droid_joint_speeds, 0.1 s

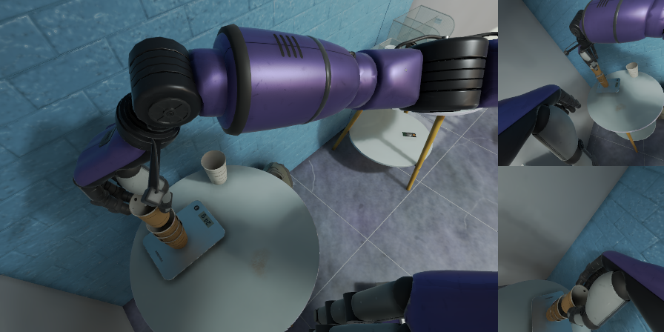R joints 83 10 -49 42 37 -71 23, 1124 -241 285, -1 0 -100, 100 0 -1, 60, tips 26 36 218, 37 121 220, 7 122 220, -22 116 213, -48 120 191. L joints 105 16 -85 113 65 -98 94, 662 -31 395, 0 0 -100, -100 0 0, 168, tips 26 19 216, 37 -182 218, 7 -183 219, -22 -184 213, -49 -181 180. Torso joints 386. Camera 834 -4 780, 10 -57 -81, -99 -8 -7

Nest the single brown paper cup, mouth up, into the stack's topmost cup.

[-0.12, 0.01, 0.00, 0.05, -0.05, 0.08, 0.04, 0.66, 0.000, 0.000, 0.000, 0.000, 0.000, 0.000, 0.000, 0.000, 0.000, 0.000, 0.000, 0.000, 0.000, 0.000, 0.000, 0.00, 0.00, 0.00, 0.00, 0.00, 0.00, 0.00, 0.00, 0.000, 0.000, 0.000, 0.000, 0.000, 0.000, 0.000, 0.000, 0.000, 0.000, 0.000, 0.000, 0.000, 0.000, 0.000, 0.000]
